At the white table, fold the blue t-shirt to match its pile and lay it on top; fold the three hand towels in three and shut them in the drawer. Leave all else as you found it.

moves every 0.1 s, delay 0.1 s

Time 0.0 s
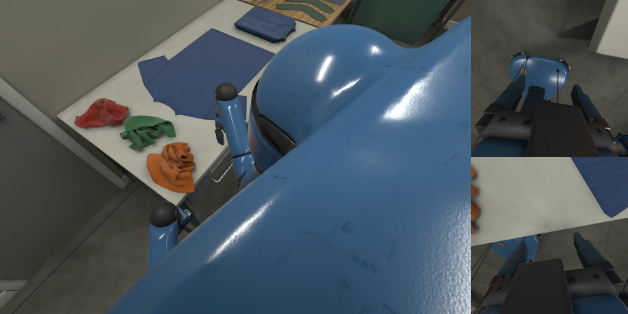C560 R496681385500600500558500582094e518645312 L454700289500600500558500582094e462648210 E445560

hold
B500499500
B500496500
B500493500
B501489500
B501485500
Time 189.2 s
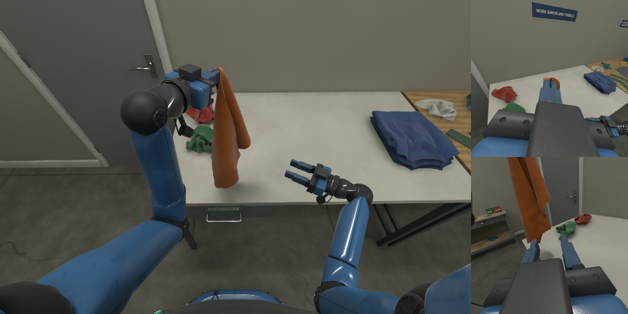C552 R550646358413504549549500587044e564650259 L492567374546521586588500453002e460632301 E500552

R498496498500502500500 L500500499491496485500
R498496498 L500499499492496485500
R497496497 L500499500492496485500
R497497497500501500500 L500500500492496485500
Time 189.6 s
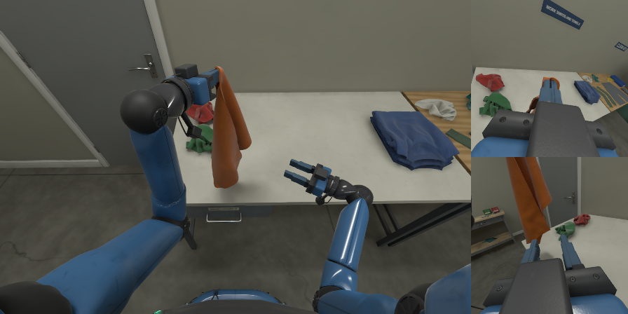C552 R549645357414504550550500586044e563650257 L492567374546522586588474460002e461631302 E500552

R498497498 L500500500492496485500
R498496498500501500500 L500500499493497485500
R498496498 L500499500493497485500
R498496498500501500500 L499499500493496486500
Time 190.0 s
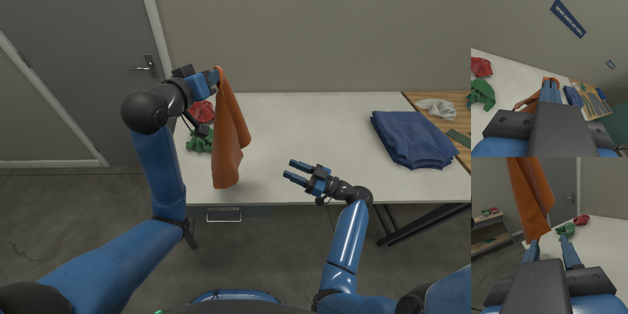C552 R548643357415504552552501586044e562650255 L492567374546521586581450469002e461632301 E500552

R499497498 L499499500493496486500
R499497498500501500500 L500500499493496486500
R498497498 L500500499493496486500
R498496498501501500500 L500499500493497486500
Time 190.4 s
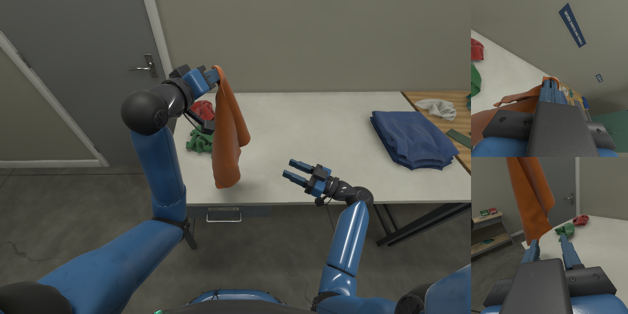C552 R547642356415504553553501585044e561651254 L491567373545521587570431481002e461632301 E500552

R499496498 L500499500493497485500
R499497498500501500500 L500500500492496485500
R498497498 L500500499492496485500
R498497499500501500500 L500499499492497485500
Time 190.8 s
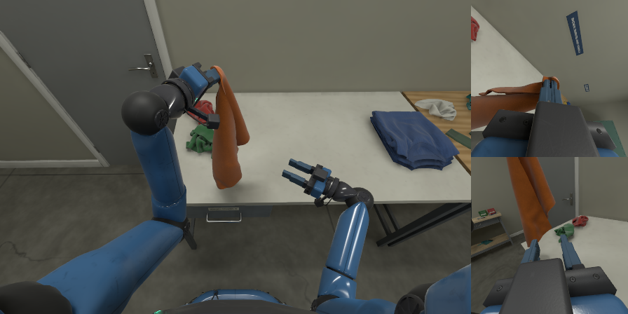C552 R546641355416504554554500584044e561651252 L492567374545521587553415493002e461632301 E500552

R499497499 L500499500492497485500
R499497498500501500500 L500499500492497485500
R499497498 L500500500492496484500
R499497498500501500500 L500500500492496484500
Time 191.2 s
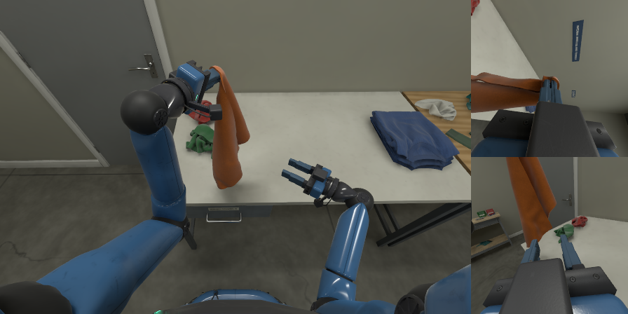C552 R546639355417504555555500583044e560651251 L491567374545521587531405506002e461632301 E500552

R499497499 L500500499493497486500
R499498499 L500499499494497488500
R499498499 L500499500495498491500
L500500500496499493500
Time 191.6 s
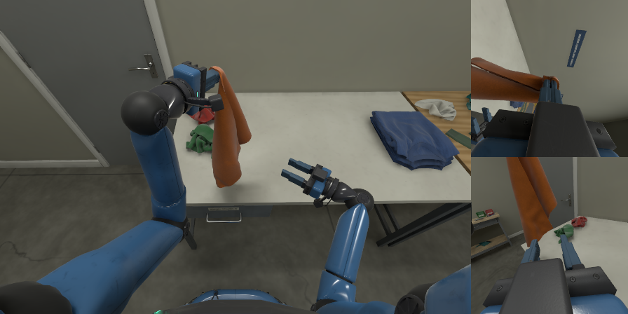C552 R545639354417504556556500583044e560651251 L492567374546521587513402516002e461632301 E500552

hold
hold
hold
hold
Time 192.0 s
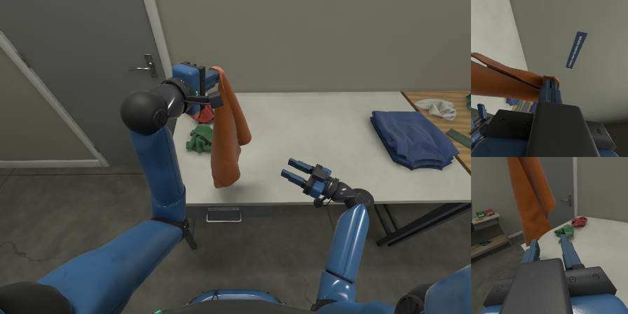C552 R545639354417504556556500583044e560651251 L492567374546521586510402518002e460632301 E500552

hold
R500499499
hold
R500500500500501500500
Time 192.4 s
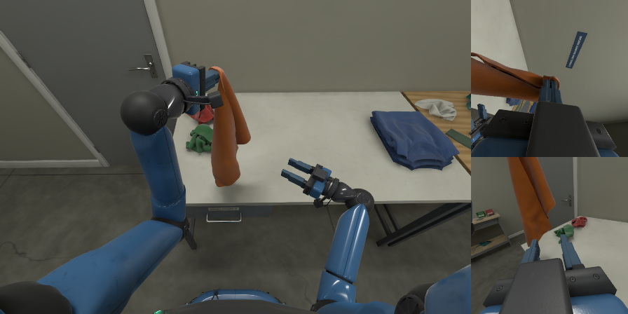C552 R545638354417504556556500583044e560651250 L492567374546521586510402518002e460632301 E500552

R500500500
hold
hold
hold
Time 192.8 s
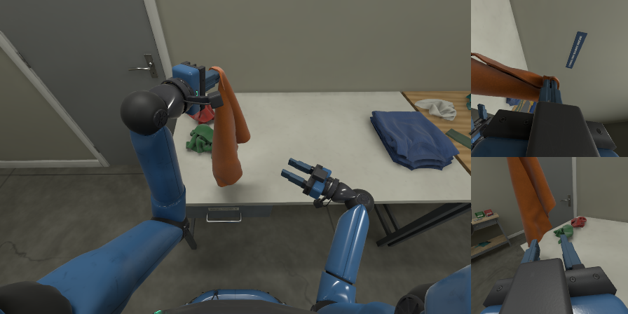C552 R545638354418504557557500582044e559651250 L492567374546521586510402518002e460632301 E500552

hold
hold
hold
hold
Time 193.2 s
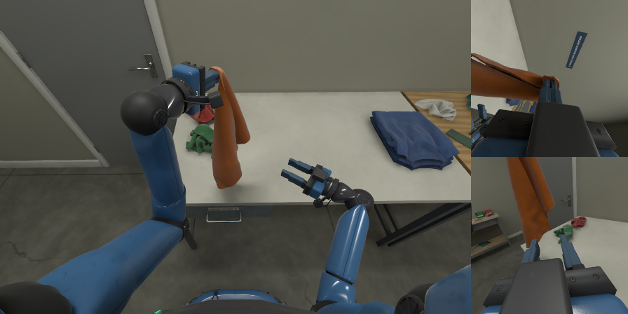C552 R545638354418504557557500582044e559651250 L492567374546521586510402518002e460632301 E500552

hold
hold
hold
hold
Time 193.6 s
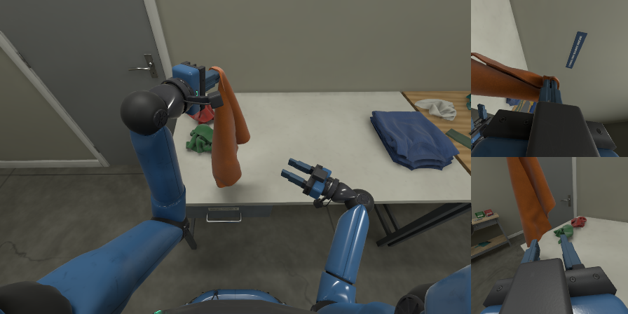C552 R545638354418504557557500582044e559651250 L492567374546521586510402518002e460632301 E500552

hold
hold
hold
hold
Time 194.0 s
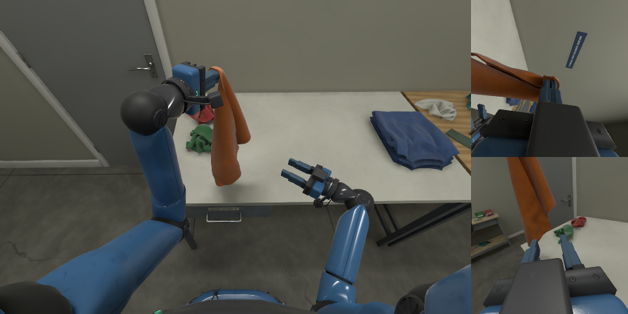C552 R545638354418504557557500582044e559651250 L492567374546521586510402518002e460632301 E500552

hold
hold
hold
hold
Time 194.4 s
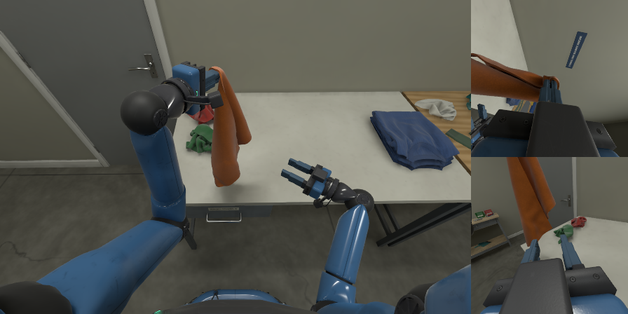C552 R545638354418504557557500582044e559651250 L492567374546521586510402518002e460632301 E500552

hold
hold
hold
hold
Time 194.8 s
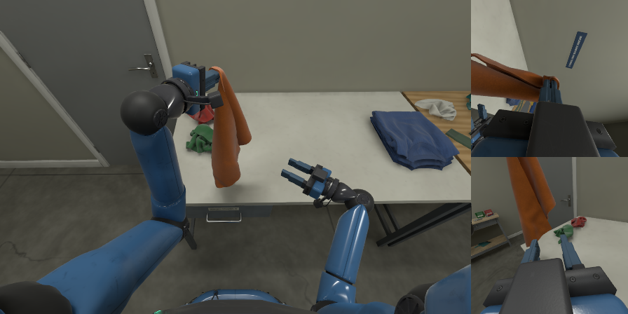C552 R545638354418504557557500582044e559651250 L492567374546521586510402518002e460632301 E500552

hold
R500502501500499500500 L500499500500502500500
R499504503500497501500 L500499499500505499500
R499507505500496501500 L500499500500508499500
R499509507501495500503 L499500500500510500500
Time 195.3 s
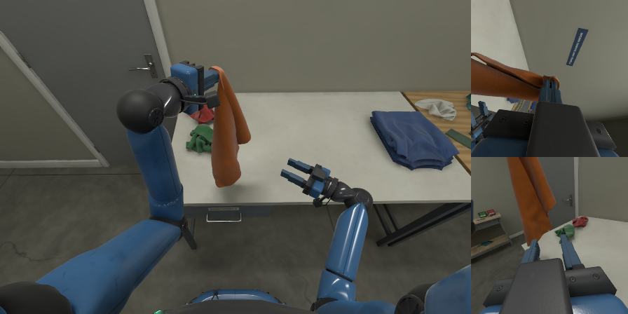C552 R545640355416503554554501584044e561651253 L492567374552520583511402517002e458632302 E500552

R498510507501494500500 L499500500500511500500
R498510507500495500504 L500500500500511499500
R497510506500495500500 L500499500500511499500
R497510506500495500500 L500499499501511500500
